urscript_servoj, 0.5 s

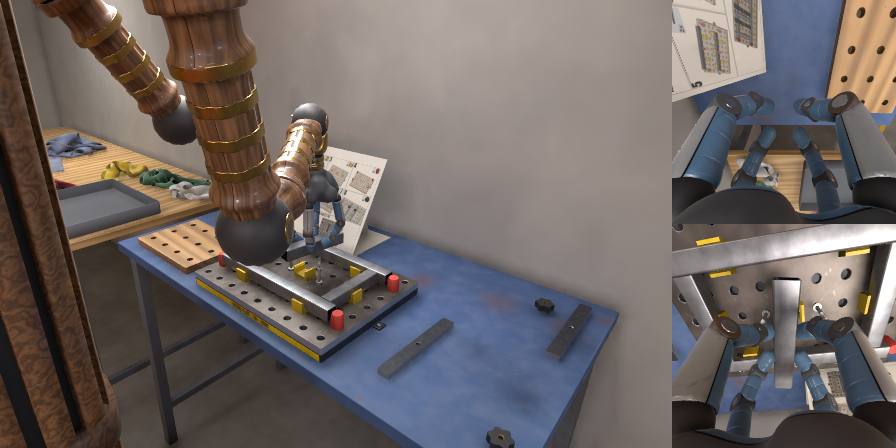R joints -18 10 -16 97 2 -106 -3, 534 35 989, 1 -1 -100, 80 60 0, 39, tips 0 -29 179, 31 2 178, 2 29 178, -29 -2 177. L joints 1 32 37 80 -19 -105 7, 680 513 1058, 0 0 -100, -71 -71 0, 42, tips 0 31 179, 31 0 179, 0 -30 179, -31 0 179. Torso joints 654. Base. Camera -163 -663 1454, 69 61 -39, 67 -74 1
servoj([-0.3177, 0.1763, -0.2717, 1.6843, 0.0361, -1.8448, -0.0515]) # right
rq_move(204) # right
set_thumb([0.000, -0.029, 0.179]) # right
set_index([0.031, 0.002, 0.178]) # right
set_middle([0.002, 0.029, 0.178]) # right
set_ring([-0.029, -0.002, 0.177]) # right
servoj([0.0094, 0.5631, 0.6477, 1.3897, -0.3342, -1.8375, 0.1149]) # left
rq_move(201) # left
set_thumb([0.000, 0.031, 0.179]) # left
set_index([0.031, 0.000, 0.179]) # left
set_middle([0.000, -0.030, 0.179]) # left
set_ring([-0.031, 0.000, 0.179]) # left
set_torso([0.654])
set_base([0.000, 0.000, 0.0000])

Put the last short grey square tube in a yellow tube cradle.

servoj([-0.3291, 0.1561, -0.2981, 1.6514, 0.0421, -1.7935, -0.1504]) # right
rq_move(224) # right
set_thumb([0.001, -0.020, 0.174]) # right
set_index([0.018, -0.008, 0.172]) # right
set_middle([-0.007, 0.018, 0.173]) # right
set_ring([-0.019, 0.007, 0.172]) # right
rq_move(200) # left
set_base([0.000, 0.000, 0.0003])
